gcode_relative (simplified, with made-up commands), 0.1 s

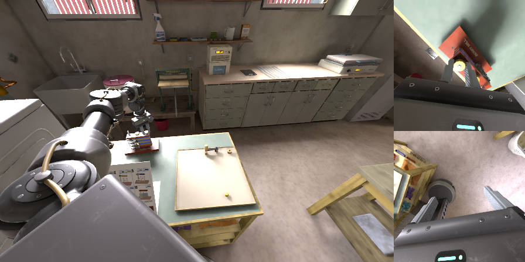R 449 -468 1203, 0 0 -100, 0 -100 0, 110. L 473 704 947, -1 0 -100, -99 15 1, 26. Base. Head 35 41. Camera 119 48 1542, 61 43 -66, 57 -82 0

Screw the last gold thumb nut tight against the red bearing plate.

T2 G91 G1 X-0.3 Y0.1 Z-0.5 A-0.4 B-0.2 C-1.8 S0.0
